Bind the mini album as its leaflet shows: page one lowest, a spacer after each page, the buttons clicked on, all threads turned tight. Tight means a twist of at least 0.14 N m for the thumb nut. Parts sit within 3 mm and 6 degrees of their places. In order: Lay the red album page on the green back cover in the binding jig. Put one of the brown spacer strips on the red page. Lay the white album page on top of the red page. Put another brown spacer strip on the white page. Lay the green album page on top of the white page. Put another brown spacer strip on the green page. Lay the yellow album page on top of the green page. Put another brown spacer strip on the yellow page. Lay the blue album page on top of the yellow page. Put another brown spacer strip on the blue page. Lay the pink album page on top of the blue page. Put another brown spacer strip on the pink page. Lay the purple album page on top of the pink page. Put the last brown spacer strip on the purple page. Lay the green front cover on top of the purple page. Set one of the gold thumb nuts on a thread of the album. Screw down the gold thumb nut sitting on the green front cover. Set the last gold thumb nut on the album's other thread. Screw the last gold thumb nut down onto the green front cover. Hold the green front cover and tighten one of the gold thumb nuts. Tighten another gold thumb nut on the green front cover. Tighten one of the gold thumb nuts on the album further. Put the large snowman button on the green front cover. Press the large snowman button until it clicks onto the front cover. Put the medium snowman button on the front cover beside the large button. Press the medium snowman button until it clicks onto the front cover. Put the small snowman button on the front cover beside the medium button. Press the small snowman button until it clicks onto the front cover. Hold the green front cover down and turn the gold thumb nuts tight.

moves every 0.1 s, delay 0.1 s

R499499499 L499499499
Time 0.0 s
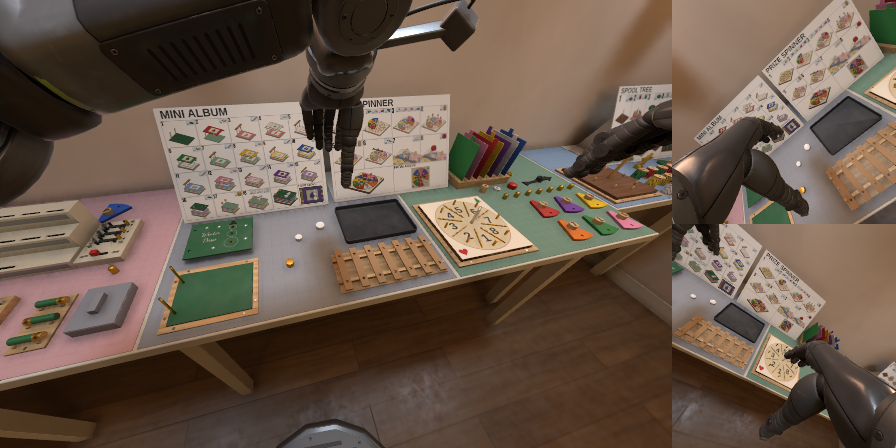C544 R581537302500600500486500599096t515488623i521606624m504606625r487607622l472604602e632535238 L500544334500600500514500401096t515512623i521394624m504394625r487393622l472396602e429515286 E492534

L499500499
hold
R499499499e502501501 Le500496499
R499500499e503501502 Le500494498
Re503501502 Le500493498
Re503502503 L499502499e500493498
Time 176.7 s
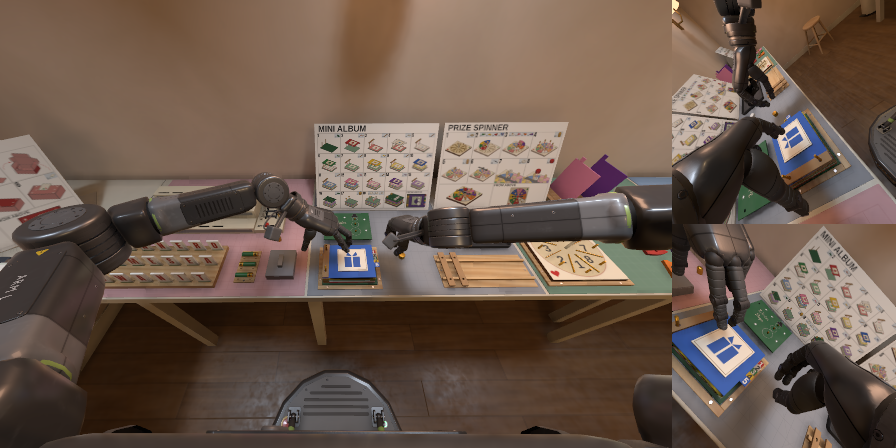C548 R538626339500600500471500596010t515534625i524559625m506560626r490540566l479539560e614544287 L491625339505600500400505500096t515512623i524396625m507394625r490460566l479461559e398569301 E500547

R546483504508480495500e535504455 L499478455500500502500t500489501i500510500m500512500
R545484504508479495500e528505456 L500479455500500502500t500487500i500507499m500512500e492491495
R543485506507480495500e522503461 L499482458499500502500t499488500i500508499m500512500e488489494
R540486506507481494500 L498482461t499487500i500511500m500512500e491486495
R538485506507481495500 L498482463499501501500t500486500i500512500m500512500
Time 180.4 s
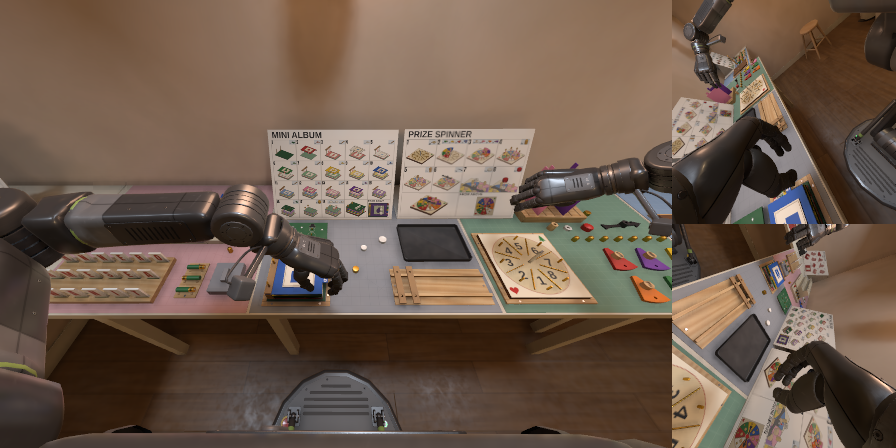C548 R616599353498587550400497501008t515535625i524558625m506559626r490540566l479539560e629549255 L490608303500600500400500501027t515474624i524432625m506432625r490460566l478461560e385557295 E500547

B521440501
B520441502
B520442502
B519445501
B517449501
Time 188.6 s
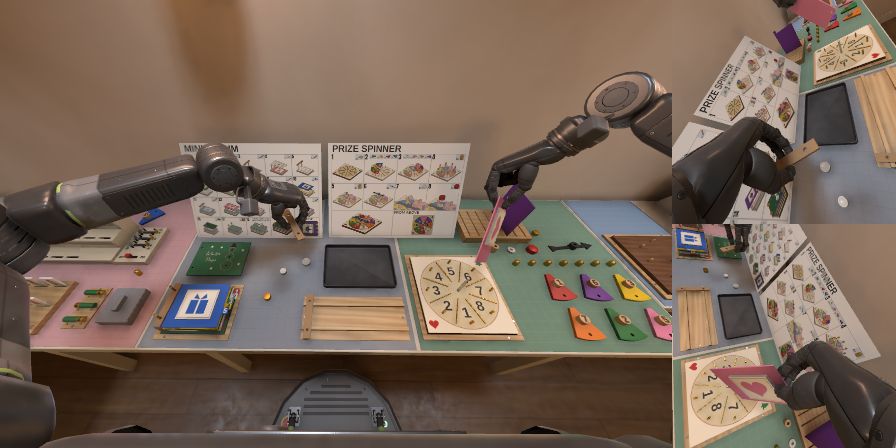C548 R589587342504593462436531570000t515541624i524553625m506553625r490542556l478542551e625542271 L470608346501600500413501451013t515468624i524440625m506439625r490457556l478458551e384556292 E500547

R470506501472530500500e479492530
R470506501472530500500
R471506501472530500500
R471507500472530500500 L500498498
R471507499472530500500
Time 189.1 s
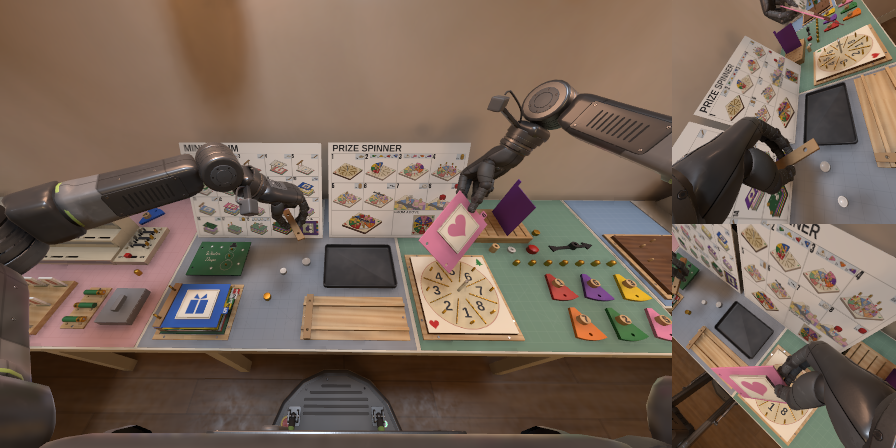C548 R570590342467557425480573565000t515541624i524553625m506553625r490543555l478542551e613540288 L470608346501600500413501451013t515468624i524440625m506439625r490457556l478458551e384556291 E500547

R471507498472530500500
R472507497472530500500e492507509 Le500500500
R471508496472530500500e495507507
R471507496472530501500e500512502
R473506496474527501500e504516497
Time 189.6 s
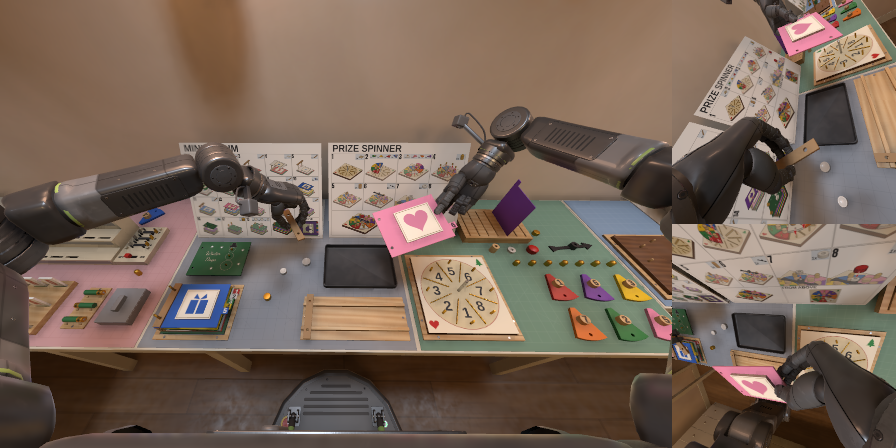C548 R552593341425518436506598521000t515541624i524553625m506553625r490543555l478542551e610545292 L470608346501600500413501451013t515468624i524440625m506439625r490457556l478458551e384556291 E500547

R484503497483517500500
hold
hold
R500499499
hold
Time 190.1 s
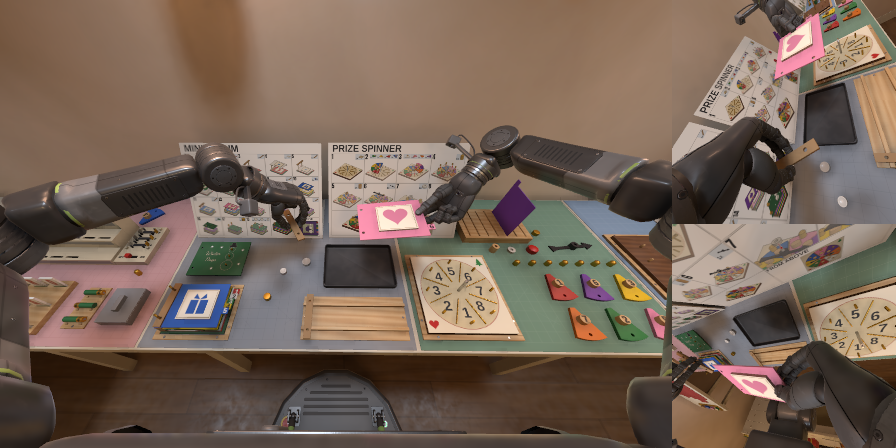C548 R546594341414506450508600499000t515540624i524553625m506553625r490543555l478542551e611548291 L470608346501600500413501451013t515468624i524440625m506439625r490457556l478458551e384556292 E500547

hold
hold
R500500498
hold
hold
hold
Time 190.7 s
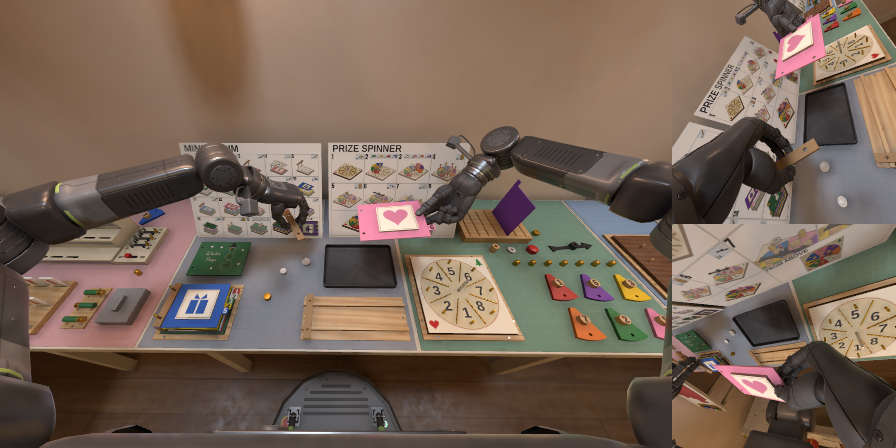C548 R546594341414506450508600500000t515540624i524553625m506553625r490543555l478542551e611548291 L470608346501600500413501451013t515468624i524440625m506439625r490457556l478458551e384556292 E500547

B499502500
B498508500
R498498499 B495517500
B492526500
B489534500
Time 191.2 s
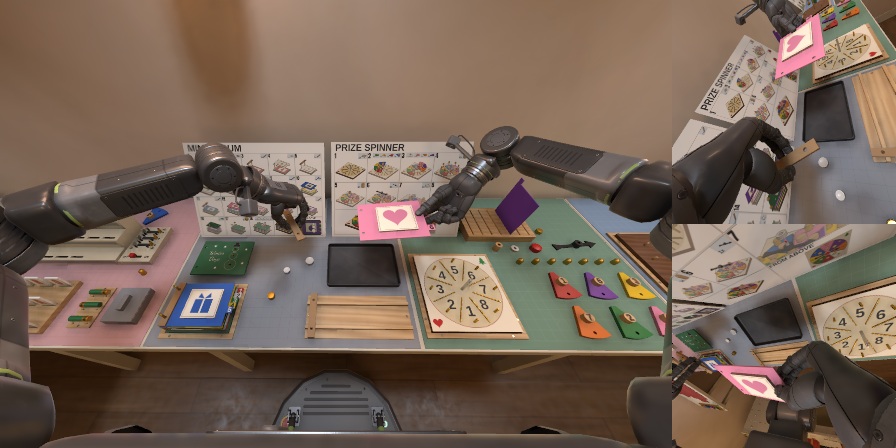C548 R545595341414506450507600499000t515540624i524553625m506553625r490543555l478542551e609548291 L469608345500600500413500451013t515468624i524440625m506439625r490457556l478458551e381556290 E500547

B487541500
R499498498500501500500 B485547500
B483554500
B482558500
B481562500
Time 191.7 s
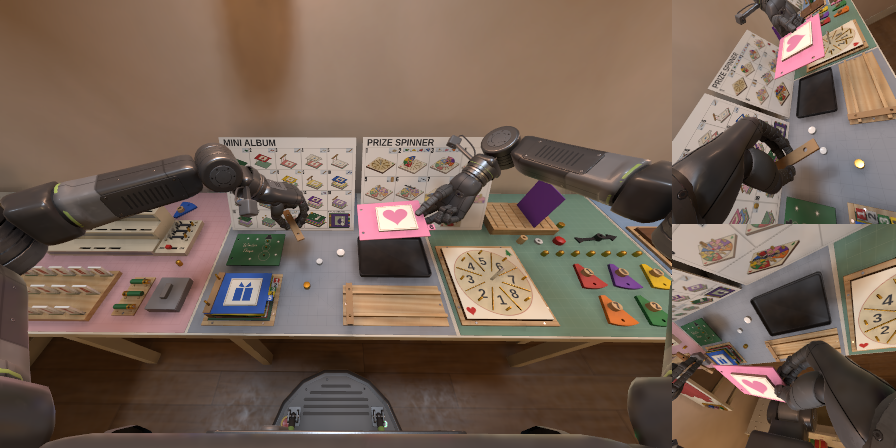C548 R546594341413506451507600499000t515540624i524553625m506553625r490543555l478542551e614548292 L470608346501600500413501451013t515468624i524440625m506439625r490457556l478458551e386556292 E500547

B480565499
R498499499i498491496m500494497 B479565499
B479565500
B480565500
B481562500
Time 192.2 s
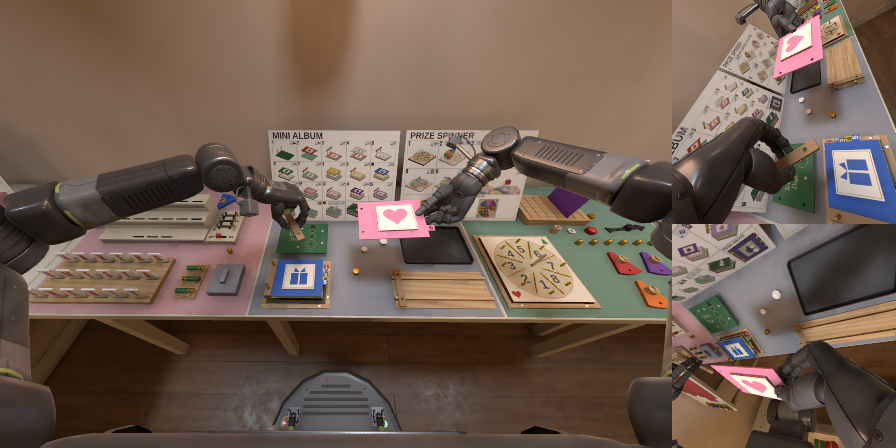C548 R546594341413506451507600499000t515540624i524552625m507553625r490543555l478542551e611548291 L470607346501600500413501451013t515468624i524440625m506439625r490457556l478458551e383556292 E500547

B482558500
B483554500
B484549500
B487541500
B489533500
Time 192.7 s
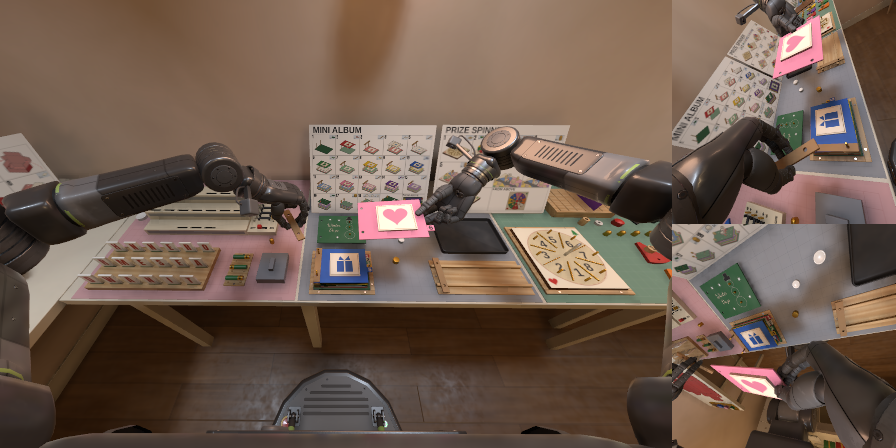C548 R547594341413506451508600500000t515540624i524552625m507553625r490543555l478542551e612548292 L471608346501600500413501451013t515468624i524440625m506439625r490457556l478458551e385556292 E500547

B492526500
B494518500
L501499500 B497509500
hold
hold
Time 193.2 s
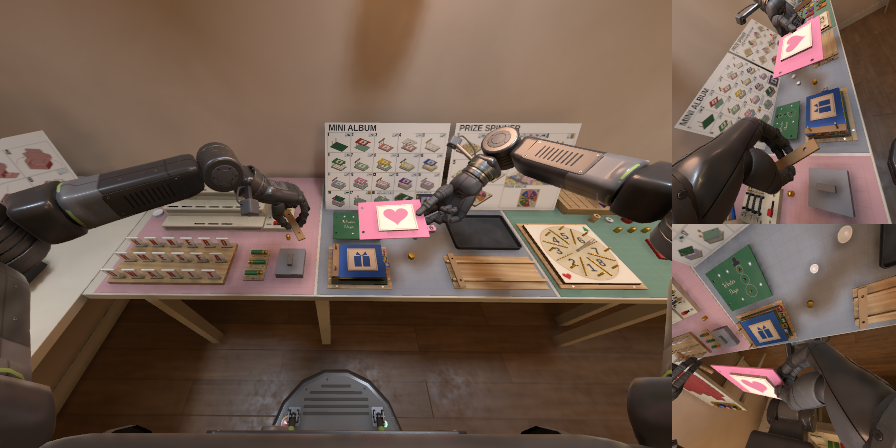C548 R547594341413506451508600499000t515540624i524552625m507553625r490543555l478542551e612548291 L471608346501600500413501451013t515468624i524440625m506439625r490457556l478458551e385556292 E500547

hold
Rt502516494i498493497
hold
hold
hold
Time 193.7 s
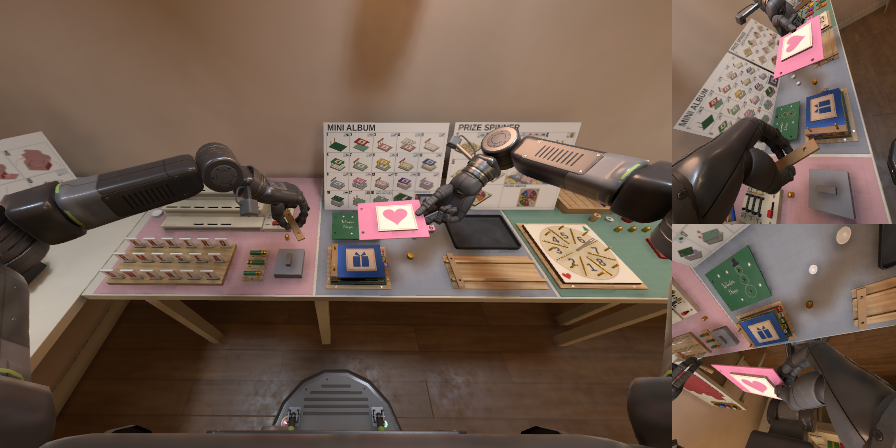C548 R546594341413506451507600499000t515540624i524553625m507553625r490543555l478542551e611548291 L470608346501600500413501451013t515468624i524440625m506439625r490457556l478458551e384556292 E500547

hold
R498502499 L501500501500501500500
R490518500499500500500e495516506 L503506509500507500500
R481536501498499500500 L505512519500514500500
R477545502498499500500 L507516524500517500500
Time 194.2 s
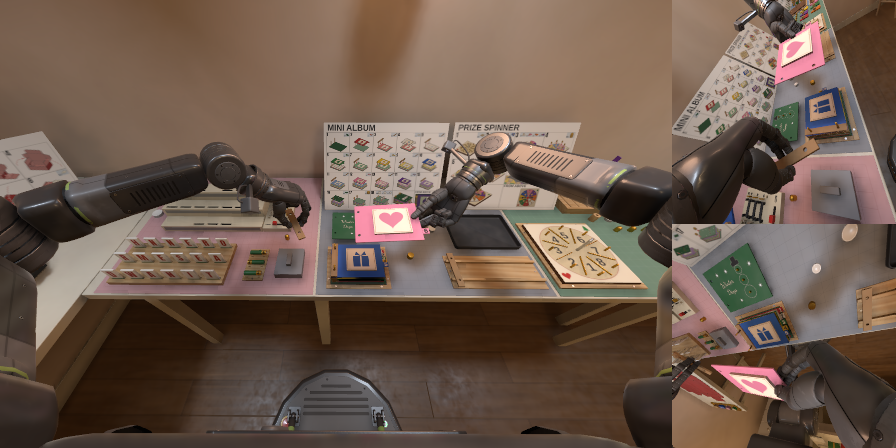C548 R542602342414505450507600498000t515540624i524553625m507553625r490543555l478542551e609554294 L471610350501600500408500461013t515468624i524440625m506439625r490457556l478458551e387559295 E500547

R476544502498499500500 L508516524500517500500
R479540500 L507515523501517500500
R481535499499500500500 L507514523501517500500
R485529499 L507515523501517500500
R488524499 L507515521501516500500
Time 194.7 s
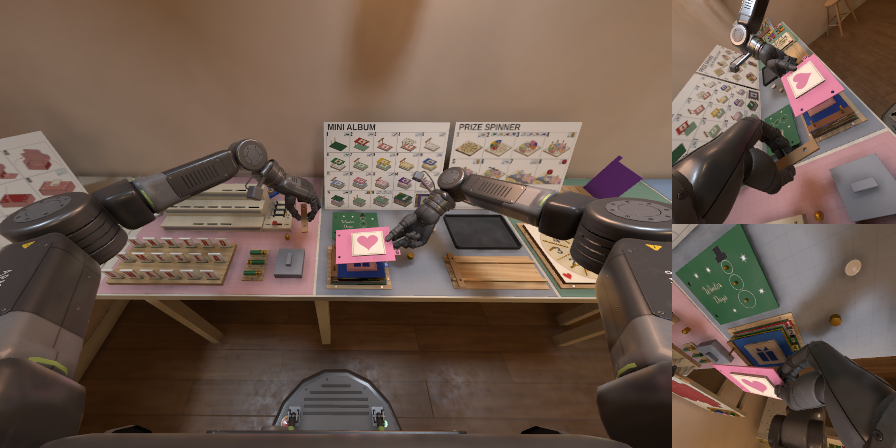C548 R532622342414504449507600495000t515540624i524553625m507553625r490543555l478542551e601564299 L475618362500600499401500489013t515468624i524440625m506439625r490457556l478458551e399565303 E500547

R493513499 L505508513501510500500
R497503499500500499500
L499498499
Li498508497
R500499499
